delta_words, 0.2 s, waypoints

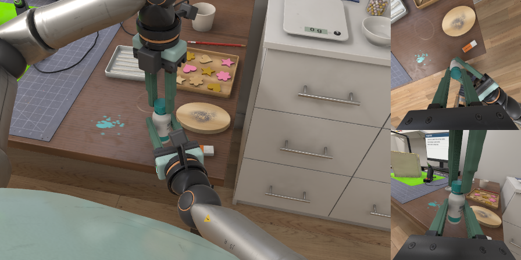R -44 530 510, -32 16 93, 95 -1 33, 33. L -42 475 505, 0 100 -1, 88 -1 -48, 25. Camera 632, 3 73 68, 100 -4 0

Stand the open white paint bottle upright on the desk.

R left 1 near 1 tipaway 0 close 33 L up 1 away 1 ccw 29 close 25
